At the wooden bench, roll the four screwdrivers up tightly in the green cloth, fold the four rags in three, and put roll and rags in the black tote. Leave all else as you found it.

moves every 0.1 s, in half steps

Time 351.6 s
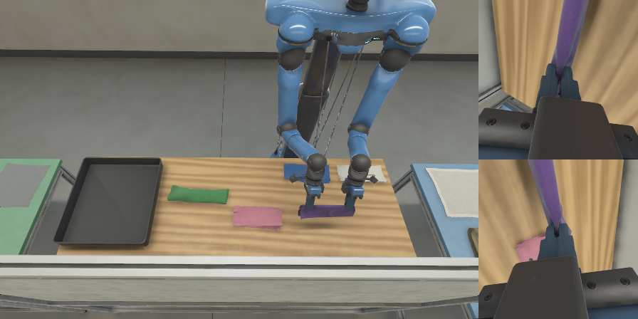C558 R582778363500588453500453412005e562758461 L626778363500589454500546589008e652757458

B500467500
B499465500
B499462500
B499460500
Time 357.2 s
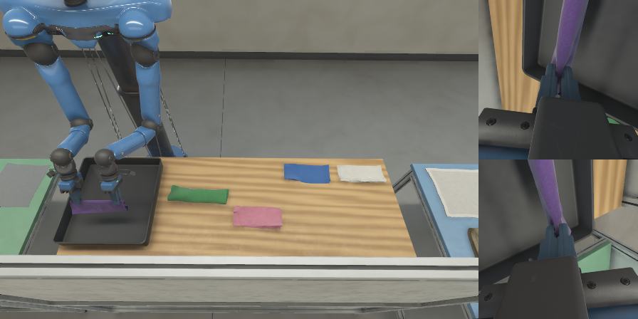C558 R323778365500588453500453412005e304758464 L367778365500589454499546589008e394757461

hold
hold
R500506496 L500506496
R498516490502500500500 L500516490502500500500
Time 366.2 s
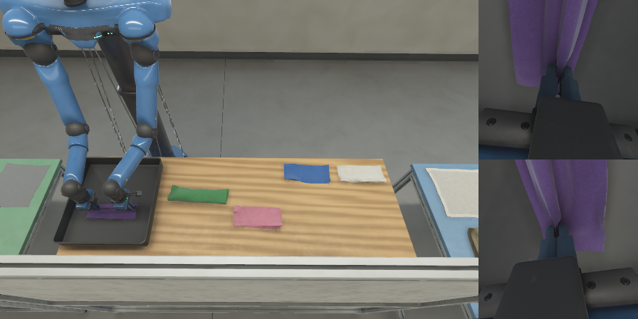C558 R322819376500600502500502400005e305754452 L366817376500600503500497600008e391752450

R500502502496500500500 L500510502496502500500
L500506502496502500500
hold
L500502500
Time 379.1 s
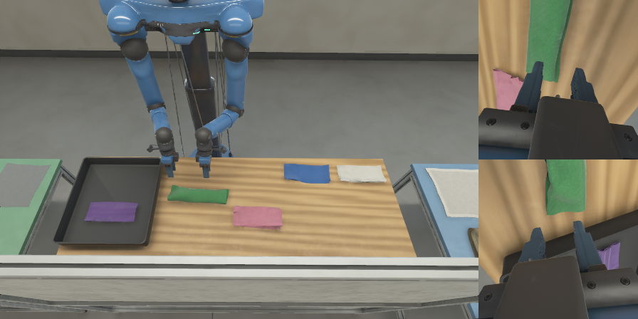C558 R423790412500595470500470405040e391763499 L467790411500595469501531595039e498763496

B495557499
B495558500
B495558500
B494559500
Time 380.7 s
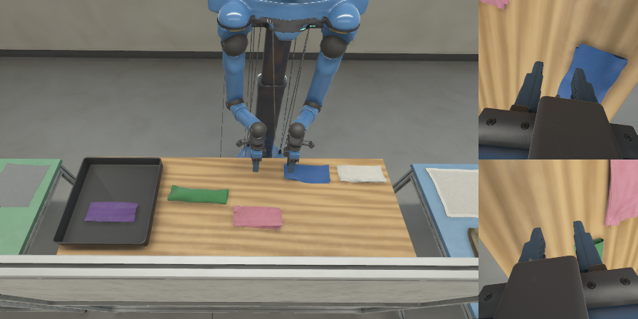C558 R529790421499595470499470405040e498763508 L573790420499595469501531595039e604763504

B495558499
B494558499
B495557500
B495556500
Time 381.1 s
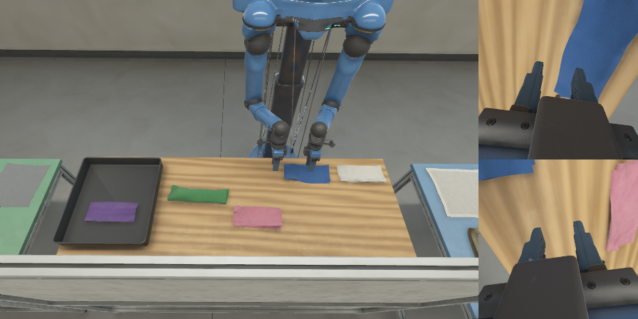C558 R554790423499595470499470405040e523763510 L598790422499595469502531595039e630763506

B495555499
B495554499
B495552500
B495550500
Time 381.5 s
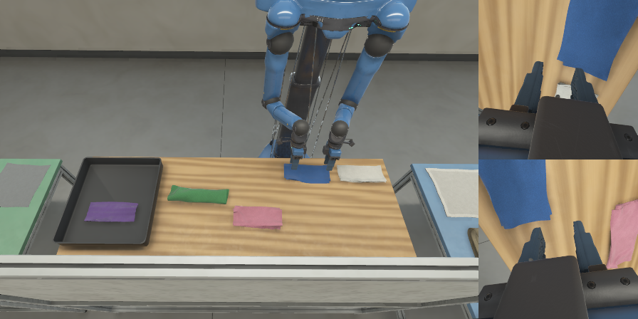C558 R577790425499595470499470405040e547763512 L622790424499595469502531595039e654762508

B496549499
B496548499
B496547500
B496545500
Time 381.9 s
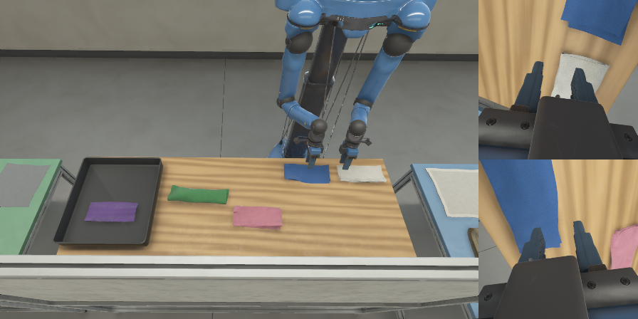C558 R598790426499595470499470405040e568763514 L643790425499595469502531595039e675763509

B496543500
B496541499
B496538499
B497537500
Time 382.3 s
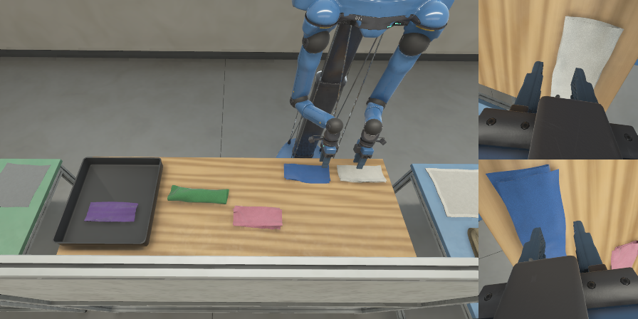C558 R616790428499595470499470405040e587763515 L660790427499595469502531595039e693762511

B497535500
B497533500
B497530499
B497528500
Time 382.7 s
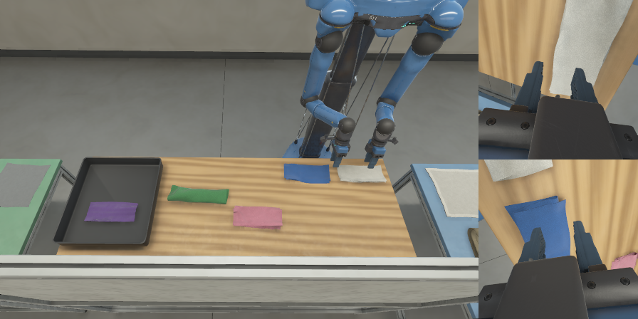C558 R630790429499595470499470405040e601763516 L674790428499595469502531595039e708763512

B498526500
B498523500
B498521499
B498519500
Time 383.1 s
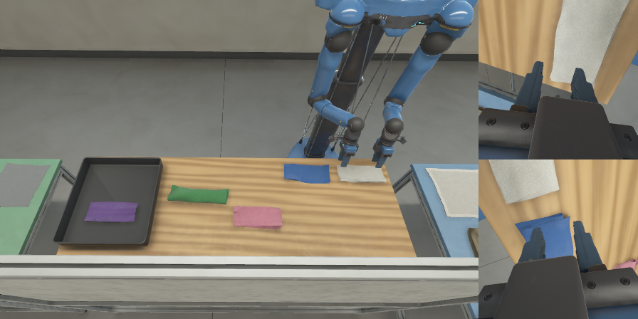C558 R640790430499595470498470405040e612763517 L684790429499595469502531595039e718762513

B499516500
B499514500
B499511500
B499509500
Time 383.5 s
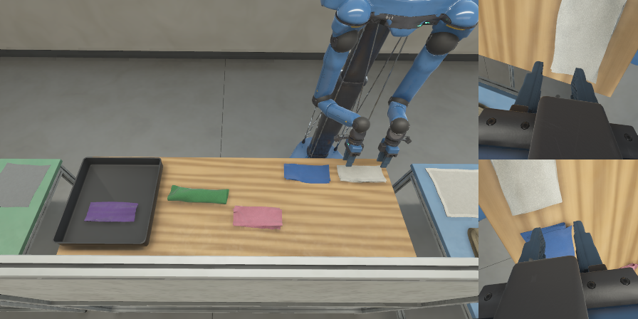C558 R646790430499595470499470405040e618763518 L690790429499595469502531595039e725763513

B499506500
hold
B500501500
hold
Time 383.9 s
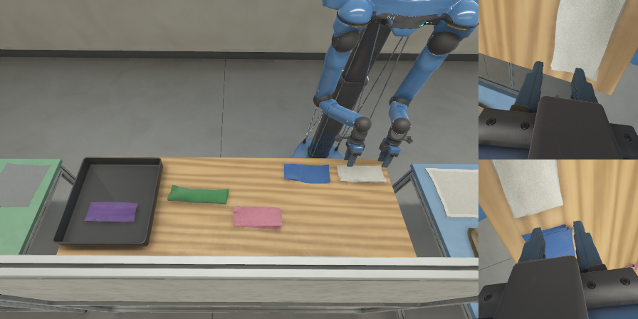C558 R647790430499595470499470405040e620763518 L691790429499595469502531595039e726762513

hold
hold
hold
R506510508504500500500 L506512508504500500500
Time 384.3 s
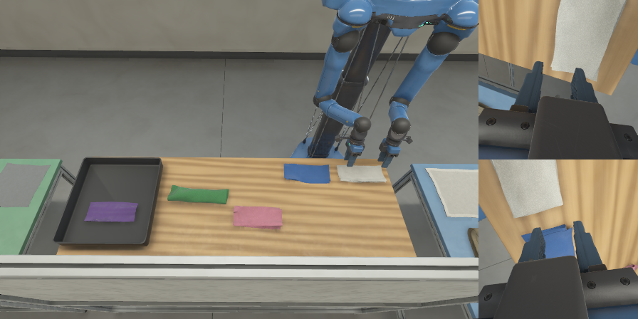C558 R647791430499595470498470405040e620763518 L691790429499595470502530595039e726763513

R510526516508500500500 L510526516508500500500
R518548524514500500500 L517546526514498500500
R525564530522498500500 L523564532522498500500
R525566530524498500500 L523568532524498500500
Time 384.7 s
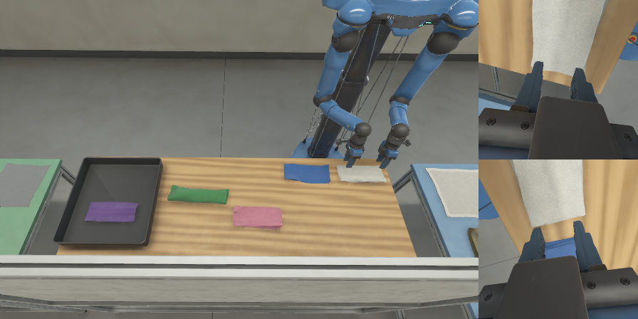C558 R651802436499598483499483402040e620763518 L695802435500598483501517598039e728763516

R520562524524500500500 L519564526524498500500
R514554516524498500500 L512556516524498500500
R508548508522498500500 L508548508522498500500
R502542500514500498500 L504542500514500500500
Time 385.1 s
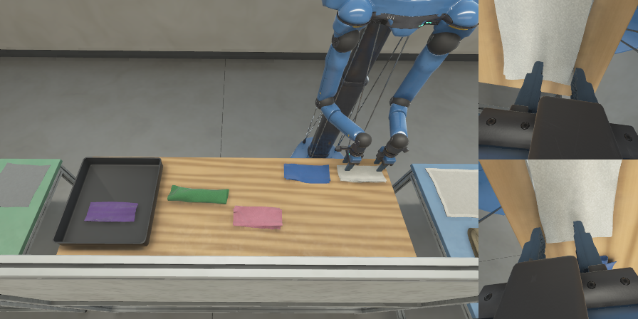C558 R654814439500600499500499400040e622762513 L698814438500600499500501600039e727763513

R500534496 L500536496
R500526496500500500500 L500526496
R500520500 L500518500
R500510500 L500512500
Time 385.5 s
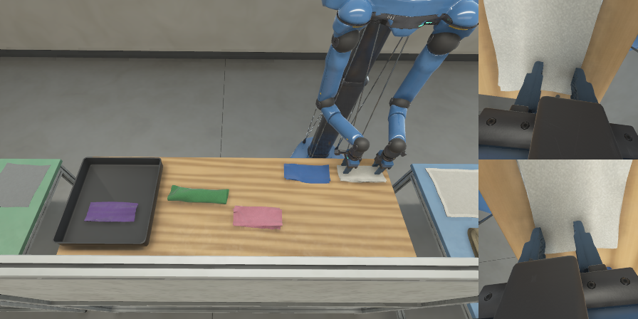C558 R654820438500600500500500400040e623762511 L698820437500600500500500600039e726762512

R500504500
hold
R500500500 L500500500
hold
hold
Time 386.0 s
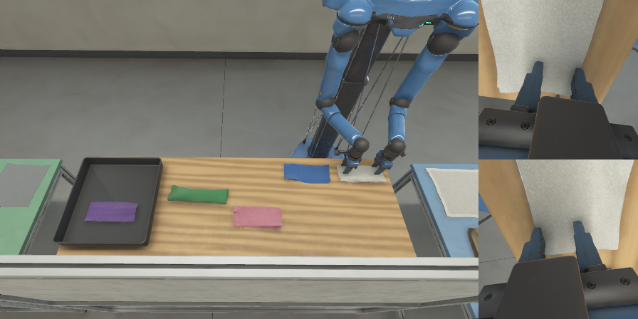C558 R654820438500600500500500400040e622762512 L698820437500600500500500600039e726762512

hold
R500500500
R500506500 L500502500
R500508500 L500504500
R500508500
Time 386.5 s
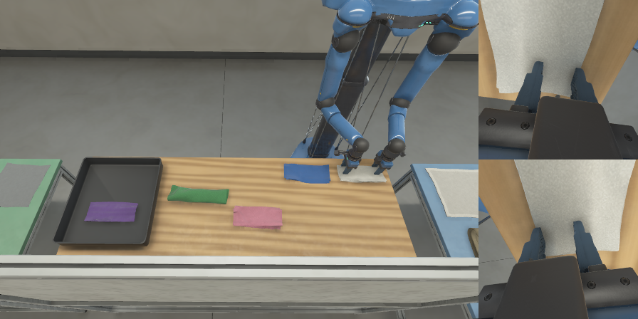C558 R654821438500600500500500400040e622762512 L698820437500600500500500600039e726762512

R500508500
L500502500
R500506502500500500494 L500504498500500500495
L500502500
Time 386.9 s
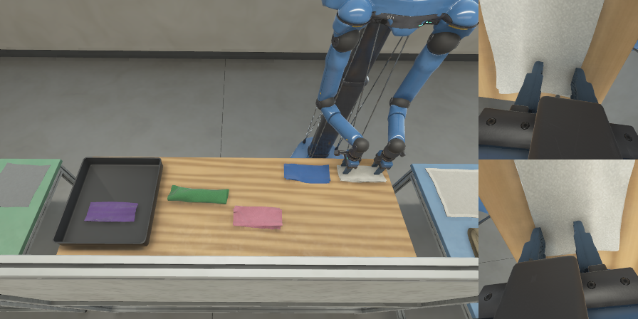C558 R654821438500600499500499400040e622762512 L698821437500600500500500600039e726762512

R500508504502500500492 L500502502500500500492
R500506506 L500504504
R500506508 L500502506
R500508506500500500492 L500502504502500500493
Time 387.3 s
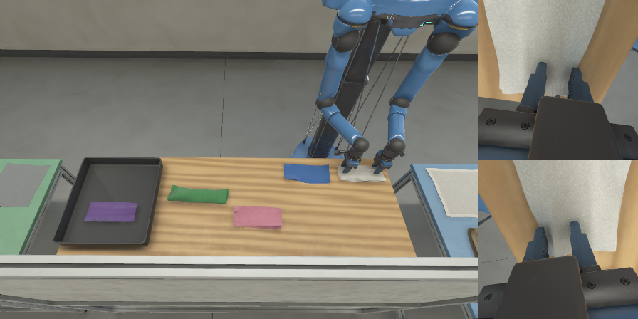C558 R654821439500600500500500400032e622762512 L698821438500600499500501600031e727762513

R498508506 L500504504
R498506506502500500495 L500502504500500502495
R498506508502500500492 L500502504
L500504502500500500494
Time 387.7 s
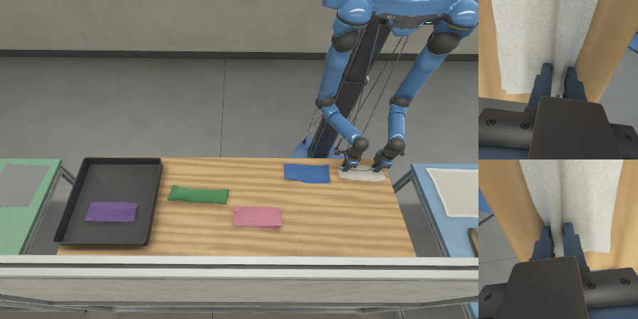C558 R654821439500600500500500400017e622762513 L698821439500600500500500600020e727763513

R500506506500500500493 L500504504
R500506510 L500502506500498500494
R500506510502500500496 L500502508
R498506512 L500504510500500500496
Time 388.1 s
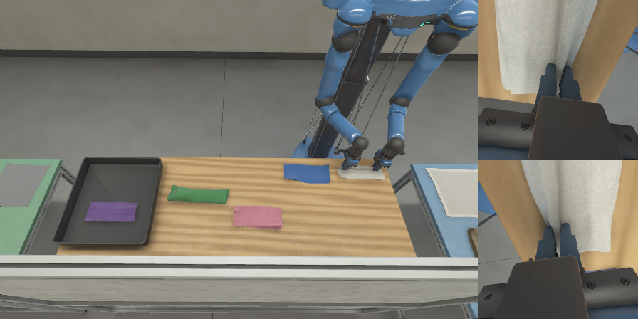C558 R654821440500600499500499400010e622762514 L698821440500600500500500600010e727763514

R498506512 L502504510
L502502508
R500506506502500500496
L500504502502500500497
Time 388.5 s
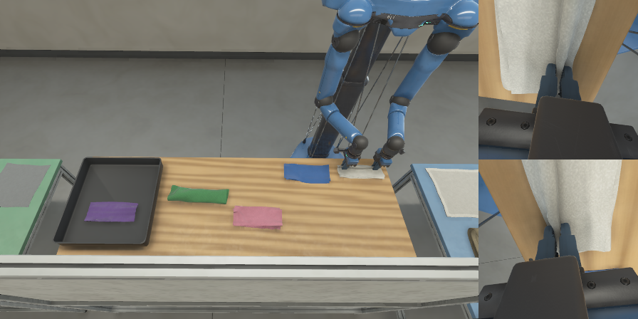C558 R654821442500600499500499400009e621762515 L698821441500600499500501600008e728763516

R498506504
L500504500500500500497
hold
L500504502500500500497
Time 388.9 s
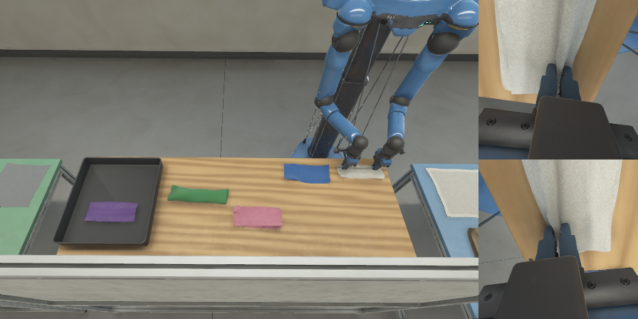C558 R654821442500600499500499400009e621762515 L698821441500600499500501600008e728763516

L500504500502500500497
L500504500502500500497
L500504500500500500497
L500504502500500500497
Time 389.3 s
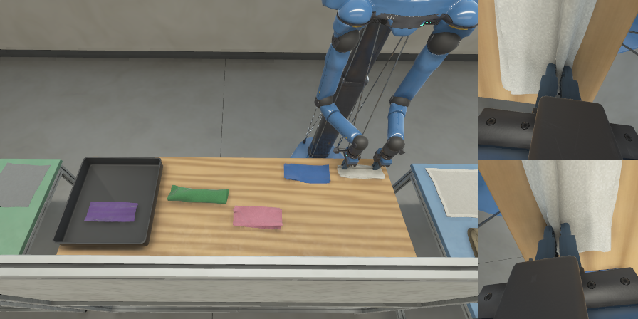C558 R654821442500600499500499400009e621762515 L698821441500600500500500600008e728763515

L500504500500500500497
L500504500500500500497
L500504500500500500510
L500502496
L500502492500500500517
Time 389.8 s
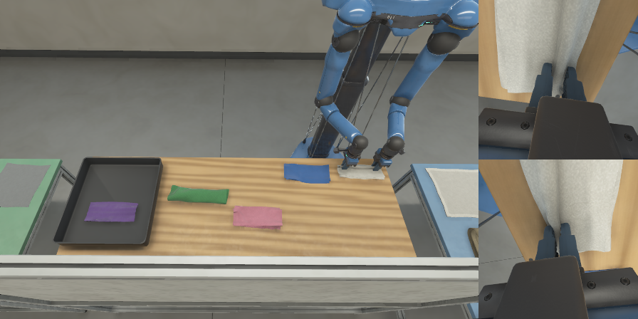C558 R654821442500600499500499400009e621762515 L698821441500600500500500600024e728763515

L500504490
L502502490502500500508
L502502490
L500504490500500500507
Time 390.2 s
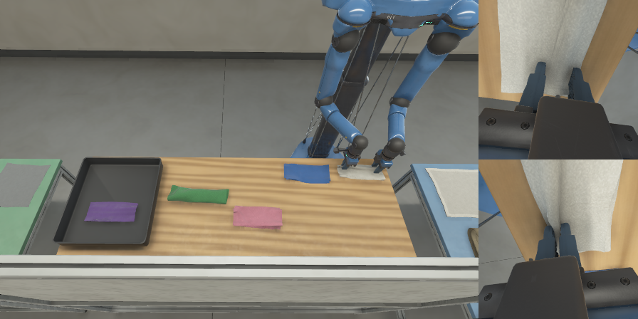C558 R654821442500600499500499400009e621762515 L698821439500600500500500600039e727763513

L500502488
L500502490
hold
hold
hold
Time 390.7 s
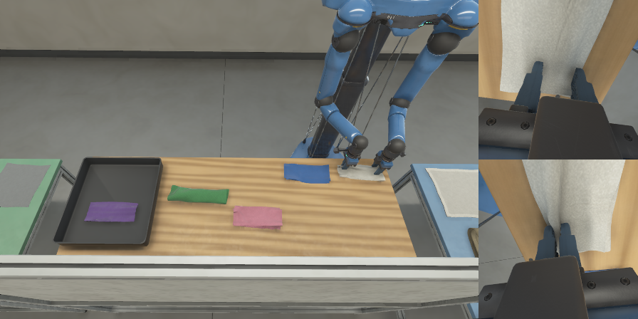C558 R654821442500600500500500400009e621762515 L698821437500600500500500600040e726762512

L500498498
L500496498
L500492498
L500486498
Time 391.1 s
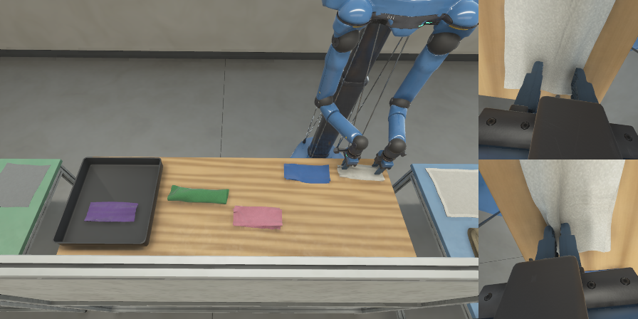C558 R654821442500600500500500400009e621763515 L698819437500600500500500600040e726762512

L500484498
L500488498500500500504
L500492498
L500494494500500500510
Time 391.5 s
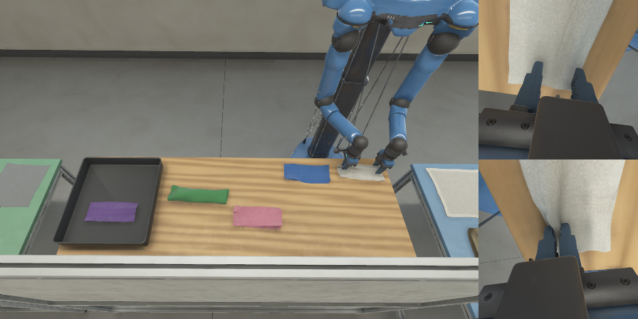C558 R654821442500600500500500400009e621762515 L698817437500600500500500600040e726762511

L498494490
L498496486500500500509
L500498488
L500500492
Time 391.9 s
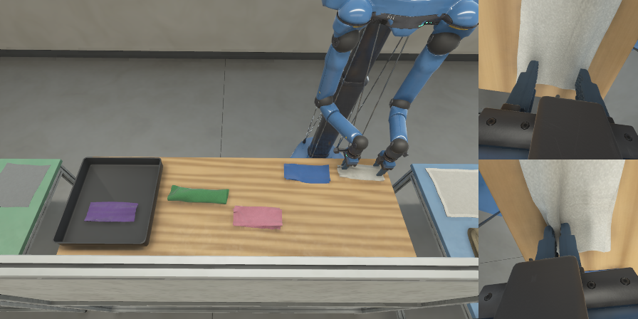C558 R654821442500600500500500400009e621762515 L698816434500600500500500600051e725762509

hold
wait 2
L500502500
L500504500
L500508502
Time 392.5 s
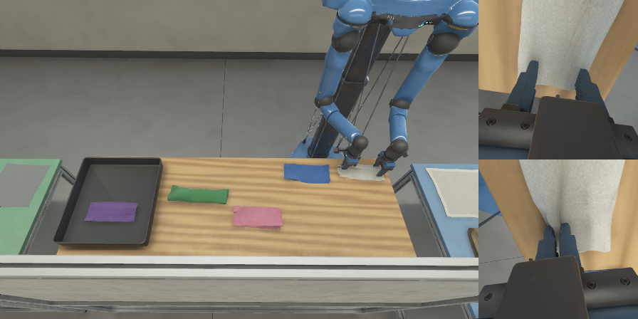C558 R654821442500600500500500400009e621762515 L698817434500600500500500600051e725762509

L500512504500502500500
L498512504
L498512502
L500510502
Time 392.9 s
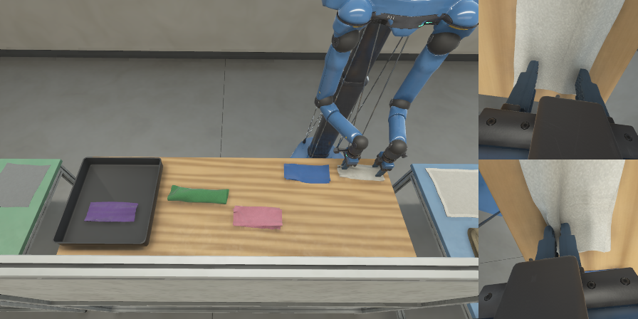C558 R654821442500600500500500400009e621762515 L698819435500600500501500600051e725762510

L500506502
hold
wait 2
L500502500
L500504500
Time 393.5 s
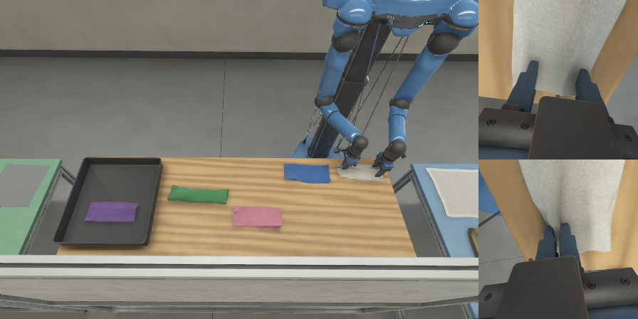C558 R654821442500600500500500400009e621762515 L698820435500600500501500600051e726762510

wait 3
L500500500500500500495
hold
L498502502500500500492
L498502504
L500502506
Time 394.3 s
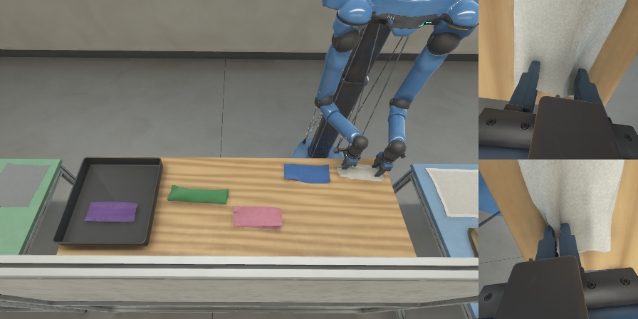C558 R654821442500600500500500400009e621762515 L698821435500600500501500600043e726762510

L500502504500500500492
L500502504
L500502504500500500495
L500502504500500500492
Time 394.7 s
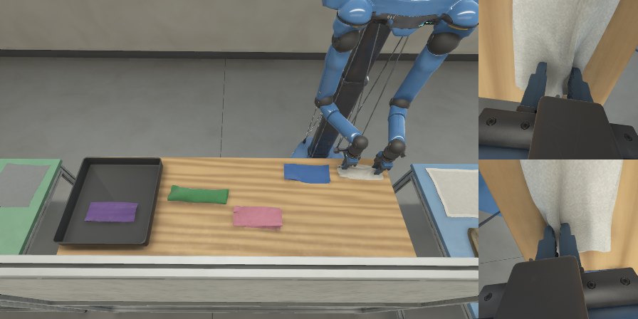C558 R654821442500600500500500400009e621762515 L698821436500600500501500600031e726762511

L500502504500500500494
L500502504500500500492
L500504504
L500504504500500500495
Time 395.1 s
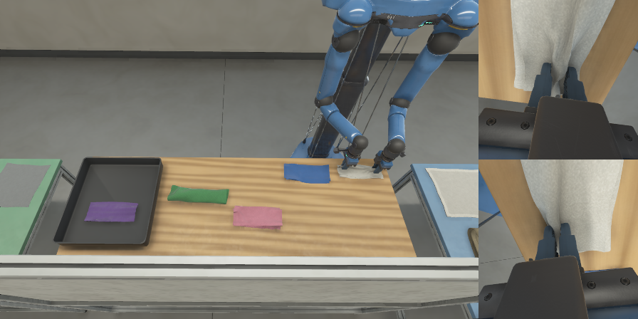C558 R654821442500600500500500400009e621762515 L698821437500600499501501600020e726762512

L500504506
L500504506500500500494
L500504508
L500504508500500500497
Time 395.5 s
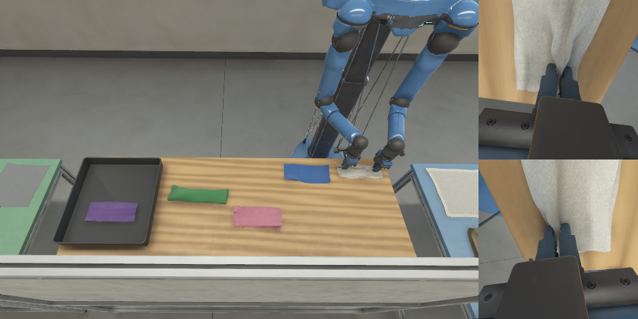C558 R654821442500600500500500400009e621762515 L698821438500600499501501600009e727762513

L500504510
L502504510502500500497
L502504508
hold
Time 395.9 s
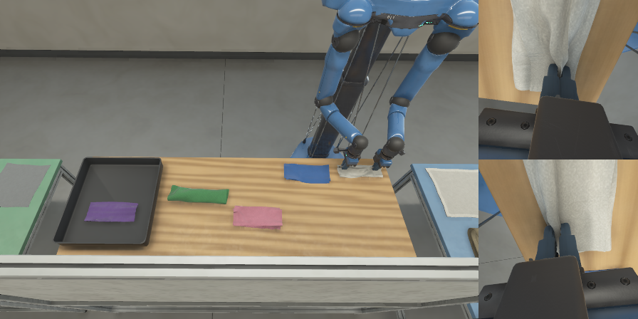C558 R654821442500600500500500400009e621762515 L697821440500600500501500600004e727763514

hold
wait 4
R498504500502500500510 L502504498500498500515
R498504496502500500507 L502502494
R500504494500500500514 L502502490500500500524
